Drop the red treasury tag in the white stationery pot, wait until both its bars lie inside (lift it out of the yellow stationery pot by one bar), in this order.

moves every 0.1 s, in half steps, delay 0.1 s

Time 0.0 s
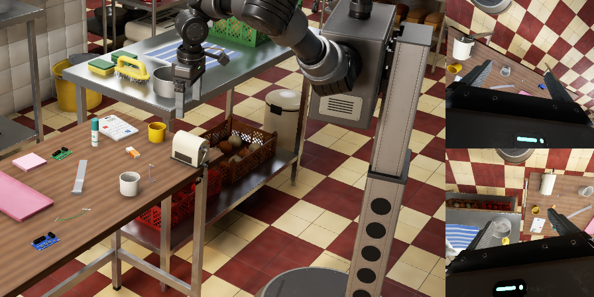C529 R505669758500600500469500405110e555601795 L488689638500600500469500405110e531606594

hold
B500500503
B501500512
B502500525
B504500537
R499500494 L501502494 B505500549
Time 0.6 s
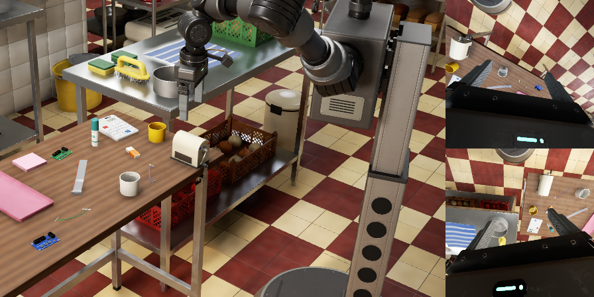C529 R501669751500600499475499403110e549601791 L492689631500600500475500403110e537606589

B506500558
B506500567
B507500572
R502498500 L502498500 B507501577
L502498500 B508501580
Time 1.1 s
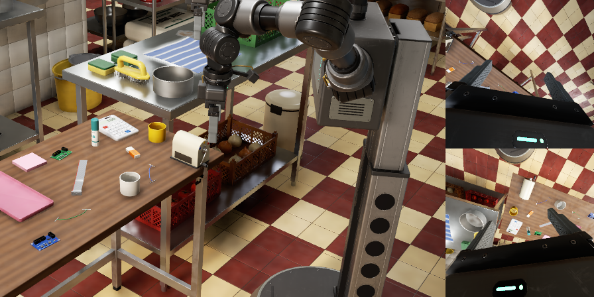C529 R490669721500600500499500400110e527601772 L511689603500600500499500400110e565606573

B508501581
B507501578
B507501574
R502500501 B507501569
B506500561
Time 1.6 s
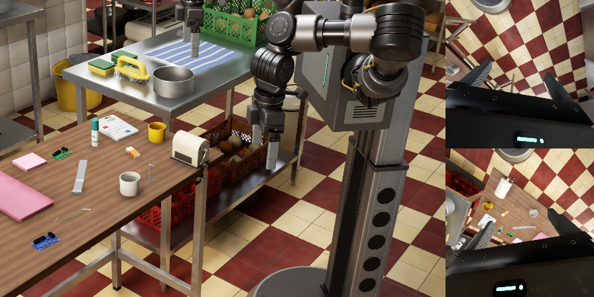C529 R487669685500600500527500404110e508601744 L540689577500600500527500404110e600606564

B505500552
R499500504 B504500543
L499500502 B503500531
B501500519
L497498505
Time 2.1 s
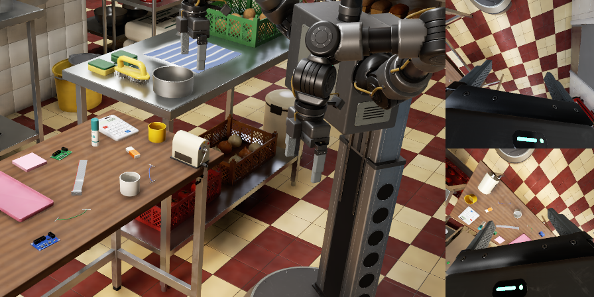C529 R489669668500600500540500408110e502601729 L557689568500600500540500408110e618606564

R499500504
hold
R499500502 L498500500
hold
hold
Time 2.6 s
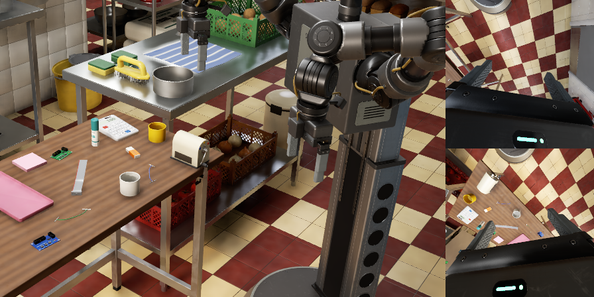C529 R489669668500600500540500408110e502601729 L557689568500600500540500409110e618606564

hold
hold
R496508509500500500460e498498511
R488522521500498500460e495494524
R478542540500496500460e490494543
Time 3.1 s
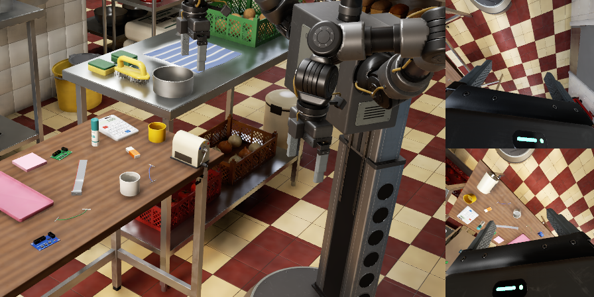C529 R488671670500600500540500409092e501600731 L557689568500600500540500409110e618606564

R470560556500496500460e476504557
R463572570500496500460e462522566
R458580577500494500460e452536569
R456584578500494500460e450544569
R456586578500494500473e454546568
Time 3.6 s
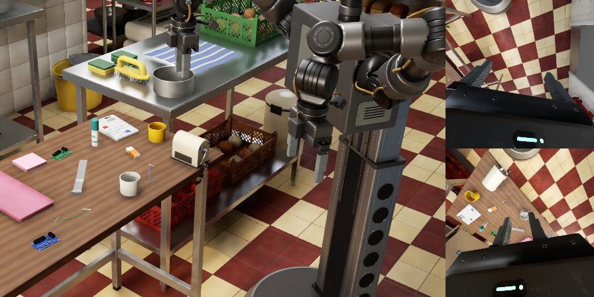C529 R479688686500600500544500410021e492606747 L557689568500600500540500409110e618606564

R458584577500494500500e460548565
R460582577500494500500e465548563
R460582577500494500500e467550563
R459584579500494500500e471550560
R457584580500494500500e469562563
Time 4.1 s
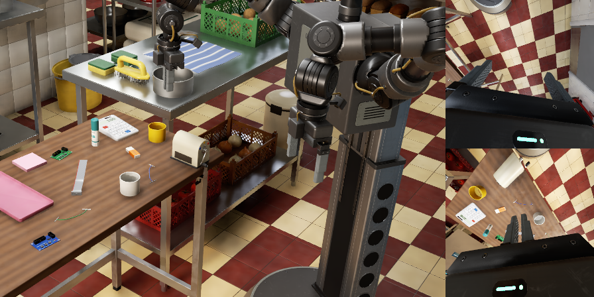C529 R469709705500600500549500413008e483618762 L557689568500600500540500409110e618606564

R457584580500494500500e472572564
R458584577500494500500
R458582575500494502500
R458582575500494502500e486570557
R460582577500494502500e489576560
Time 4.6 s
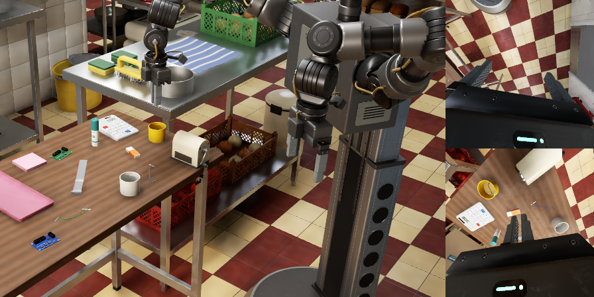C529 R458730724500600500554500416008e478635777 L557689568500600500540500409110e618606564

R460586577500494500500
R461588573
R465588563500496500500e498568535
R473582551500496502500e499570529
R482564537500496502500
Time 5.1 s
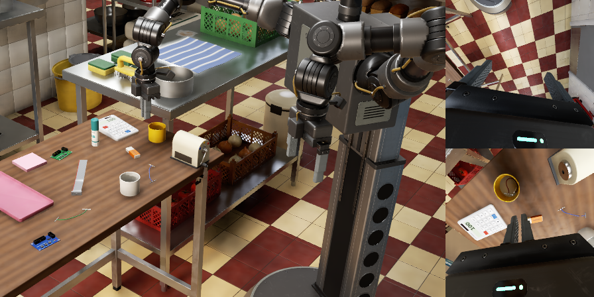C529 R449752741501600500557500418008e477653787 L557689568500600500540500409110e618606564

R488540521
R494520508
R498506500
hold
hold
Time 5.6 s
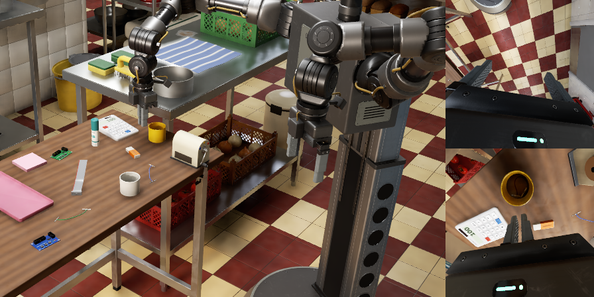C529 R448758744500600500558500419008e477657788 L557689568500600500540500409110e618606564

hold
hold
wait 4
R507500504497498505503
R516500509492498510503
R530500516486498518503
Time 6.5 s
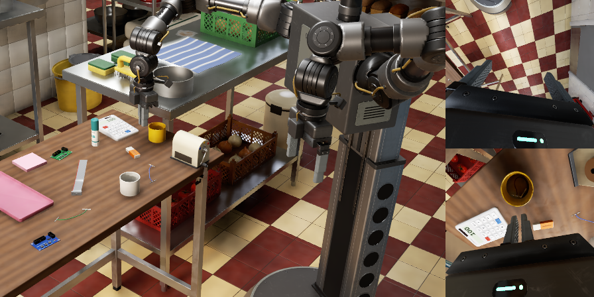C529 R449758745497600498559500419011e478657792 L557689568500600500540500409110e618606564

R539500520481498525497
R542504521482498527500
R537510516483498523500
R523530509489498513500
R511548504
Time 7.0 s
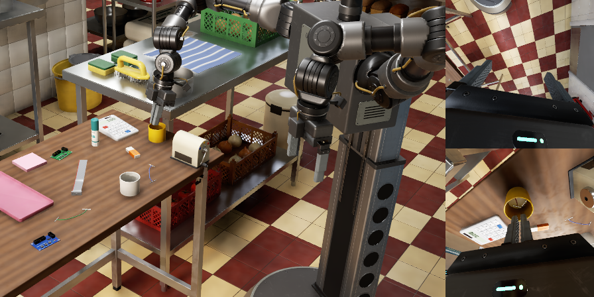C529 R458760749479596484560500420006e488662811 L557689569500600500540500409110e618606564

R500554502499500502500
R496546501e499532496
R495534503e500526502
R497522503e500518502
R497516503
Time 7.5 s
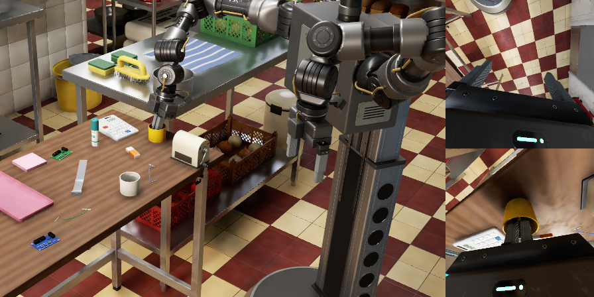C529 R457771750478596484560500420006e487669810 L557689569500600500540500409110e618606564

R498512500
R500508498
hold
hold
hold
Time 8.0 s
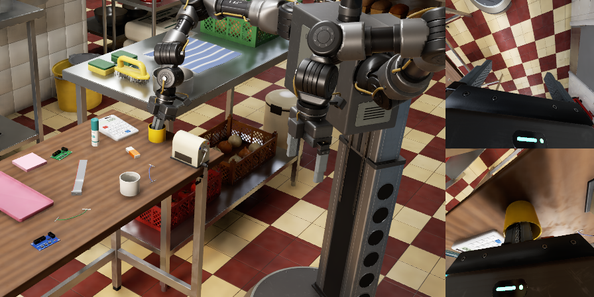C529 R457772749478596484560500420006e487670810 L557689568500600500540500409110e618606564

hold
hold
R500502500500500498497
hold
R500502500500500500500
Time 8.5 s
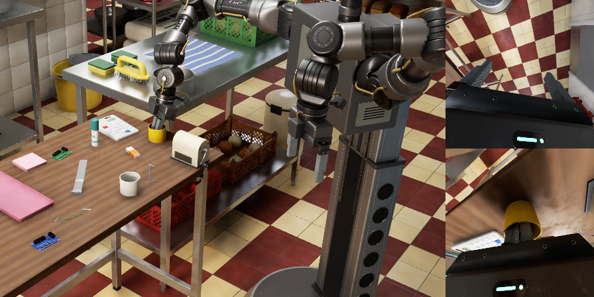C529 R457772749478596483560500420000e487670810 L557689568500600500540500409110e618606564

R500502500500500500506
hold
hold
hold
hold
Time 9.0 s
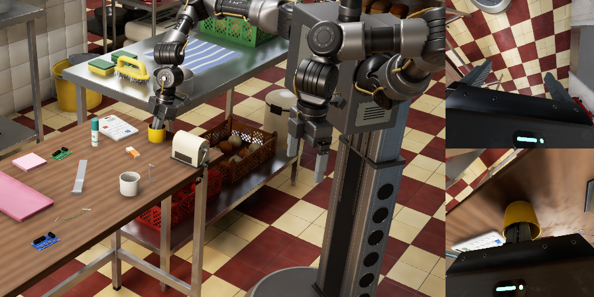C529 R457772749478596483560500420002e487670810 L557689568500600500540500409110e618606564

hold
hold
R500498502501500498500
R503494503505500495500
R505494503512500489500
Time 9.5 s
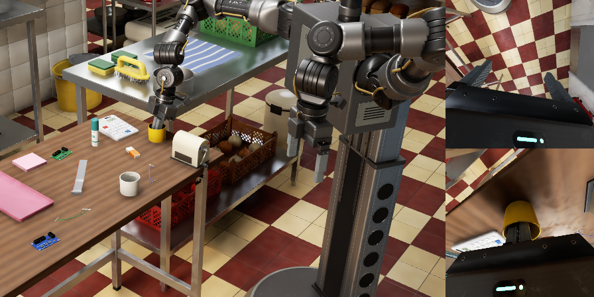C529 R457772750480597485560500420002e487670809 L557689568500600500540500409110e618606564

R507496504517500484500
R509498504520500479500
R510498506522500479500
R510498506522502479500
R508498506520502479500
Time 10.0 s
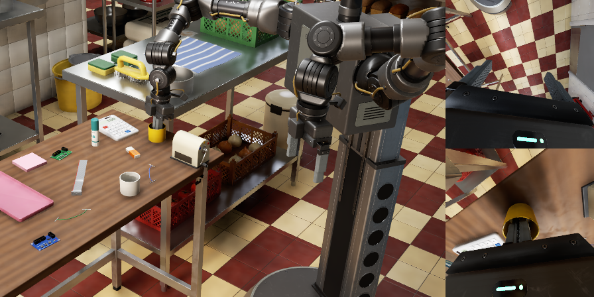C529 R459771751496600500560503420002e480667798 L557689568500600500540500409110e618606564

R508498506518500479500
R507498504516500482500
R507498503512500489500
hold
hold
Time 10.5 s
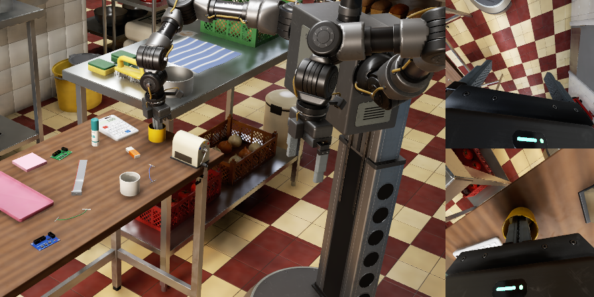C529 R461771752508599512560505420002e476667789 L557689568500600500540500409110e618606564

hold
hold
R500502500500500500507
hold
R500500500
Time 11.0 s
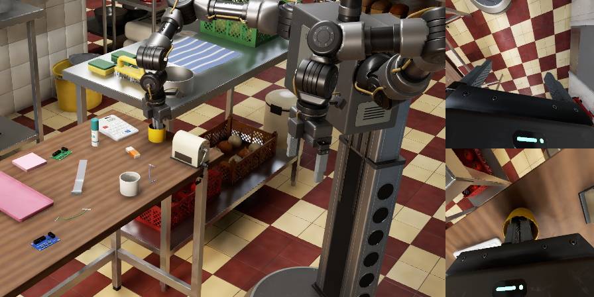C529 R461771752508599512560505420008e476667789 L557689568500600500540500409110e618606564

hold
R500496500
R498492499
R495484497498496500500
R495474495496484501500
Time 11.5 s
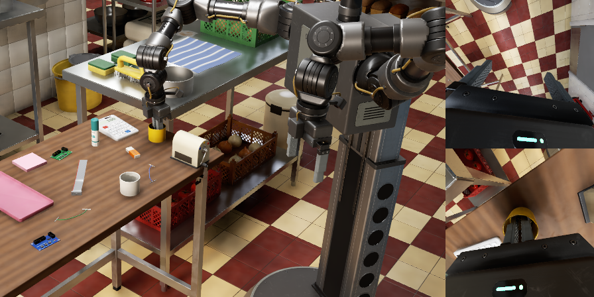C529 R460769752508599511561504421008e476666789 L557689568500600500540500409110e618606564

R494464493492468502500e506472515
R494458493487450505500e511462528
R497458495485438506500
R502462489485434506500
R502470483488434503500
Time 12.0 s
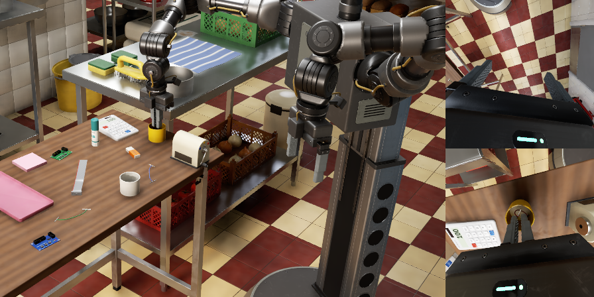C529 R459760750501600503588501452008e479659795 L557689568500600500540500408110e617605563

R503480469492434502500
R503490458498432499500
R505496450500430500500e484486457
R504496454500436500500
R504496462500450500500
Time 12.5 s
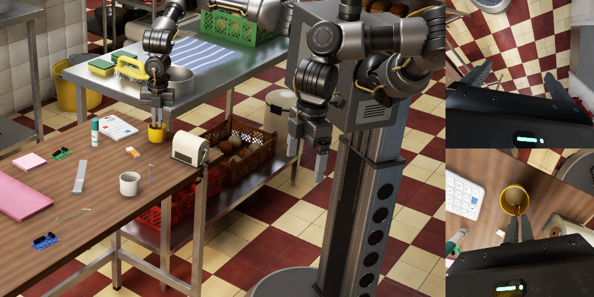C529 R460757740500600500600500509008e477656789 L557689568500600500540500409110e618606564

R503496477500466500500
R502500489500482500500
hold
R500500500
hold
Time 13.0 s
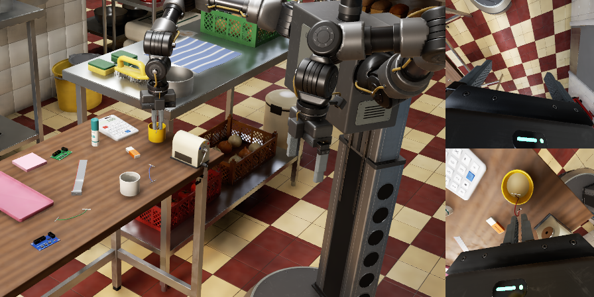C529 R460757737500600500597500524008e476655786 L557689568500600500540500409110e618605564

hold
hold
hold
hold
hold
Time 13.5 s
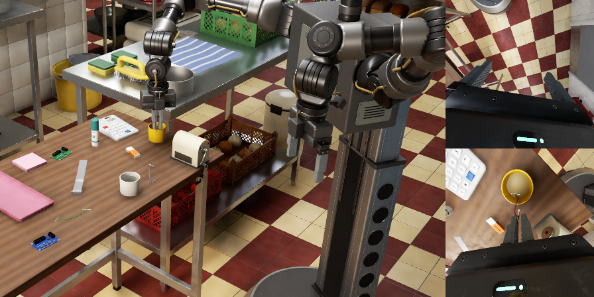C529 R460757737500600500597500524008e476655786 L557689568500600500540500409110e618606564

hold
hold
hold
hold
hold
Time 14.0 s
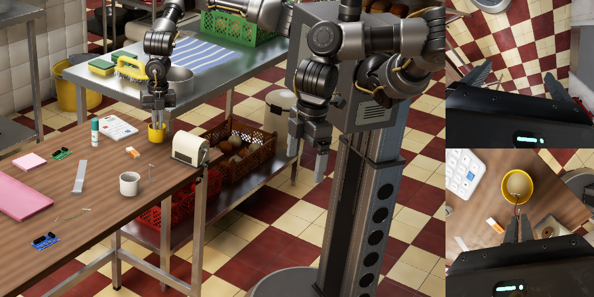C529 R460757737500600500597500524008e476655786 L557689568500600500540500409110e618606564

R500498508500516500500
R500496516500532500500
R500496525500548500500
R499496529500558500500
R499496529500564500500e510502526
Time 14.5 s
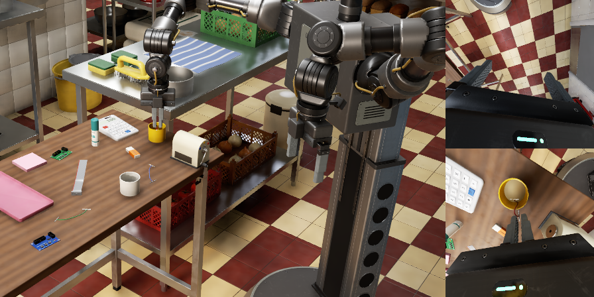C529 R460756741500600500600500495008e478656791 L557689568500600500540500409110e618606564

R499500529500566500500e511502528
R500502525500564500500e509504522
R500506525500566500500e509508522
R500506525500564500500
R499508523500564500500
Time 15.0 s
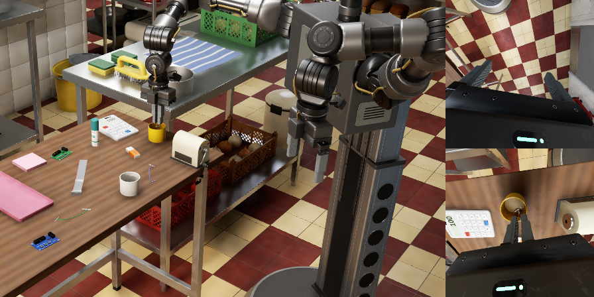C529 R460757748500600500582500442008e480657797 L557689568500600500540500409110e618606564

R500516518500558500500
R501526514500550500500
R500534508500536500500
R499536502500524500500
R500534498
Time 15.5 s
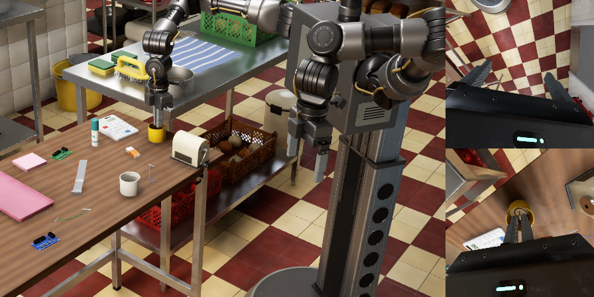C529 R460763751500600500554500416008e481663799 L557689568500600500540500409110e618606564

R497526497
hold
R500504498
hold
hold
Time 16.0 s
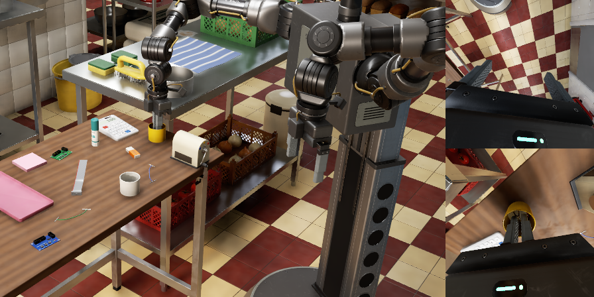C529 R460767750500600500553500415008e480665798 L557689568500600500540500409110e618606564

hold
hold
hold
hold
hold
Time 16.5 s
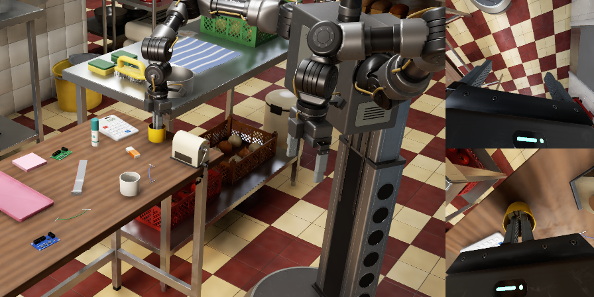C529 R460767750500600500553500415008e480665798 L557689568500600500540500409110e618606564

hold
R500500500500500500492
hold
hold
hold
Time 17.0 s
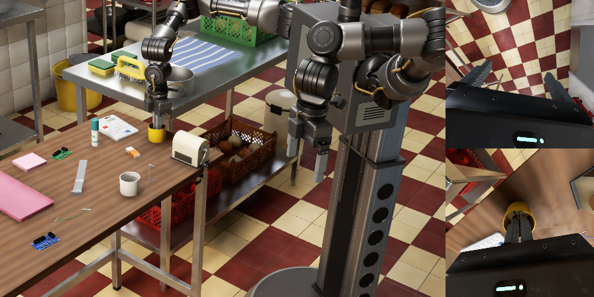C529 R460767750500600500553500415000e480665798 L557689568500600500540500409110e618606564

hold
hold
R500500500500500500512
hold
hold
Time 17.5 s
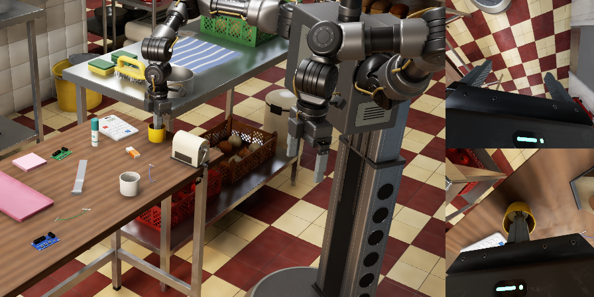C529 R460767750500600500553500415000e480665798 L557689568500600500540500409110e618606564

hold
hold
hold
hold
hold
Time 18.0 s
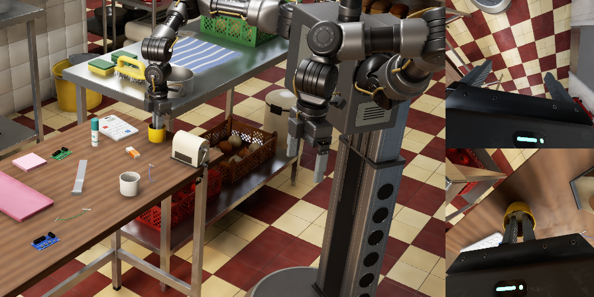C529 R460767750500600500553500415012e480665798 L557689568500600500540500409110e618606564

hold
hold
hold
hold
hold
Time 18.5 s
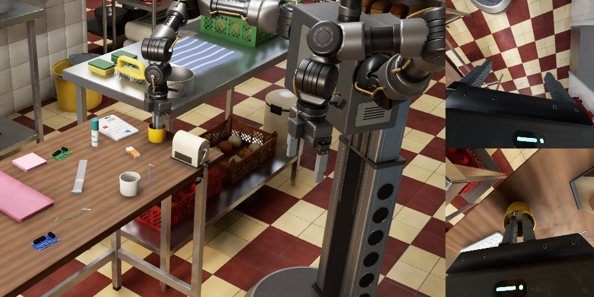C529 R460767750500600500553500415012e480665798 L557689568500600500540500409110e618606564

hold
hold
R500490502500508500497
R500480502500518500500
R498468500500526500500e503480503
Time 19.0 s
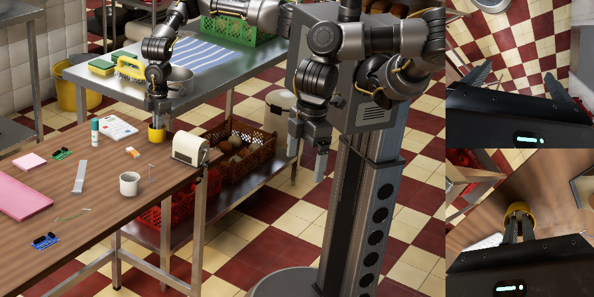C529 R460765750500600500550500413008e480665798 L557689568500600500540500409110e618606564

R496464501500530500500e502478501
R485466499500526502500
R472474496500520500500
R451484493500510500500
R440492491500504500500
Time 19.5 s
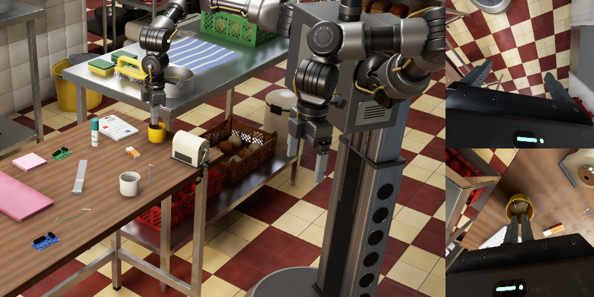C529 R454758750500600500531500405008e480660797 L557689568500600500540500409110e618606564

R447496492
R463498492
R483498496
R496498499
hold
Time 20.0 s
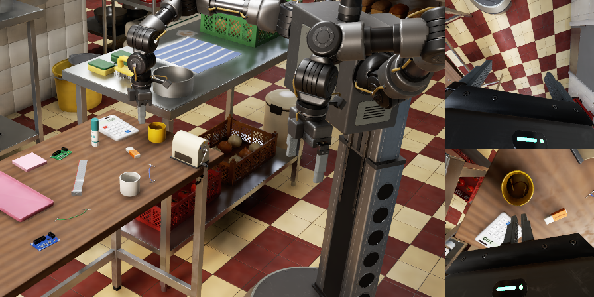C529 R446757748500600500531500405008e478660792 L557689568500600500540500409110e618606564

hold
hold
hold
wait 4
R506500501500490502500
R513500503503478505500
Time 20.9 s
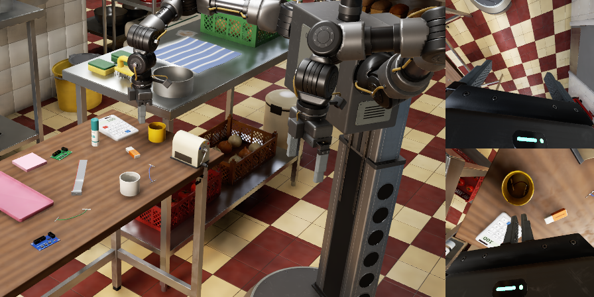C529 R446757748500600500531500405008e478660793 L557689568500600500540500409110e618606564

R519500504504470509500
R522500505504466509500e508488517
R524500505504464509500
R524500507504462509500
R524500505503464512500
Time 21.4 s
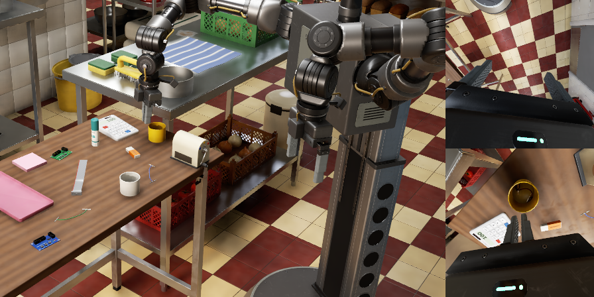C529 R451757749492600502555506417008e480658796 L557689568500600500540500409110e618606565

R524502505505464511500
R523502503504464509500
R519506504504466509500
R517520502502474508500
R513534501501484504500
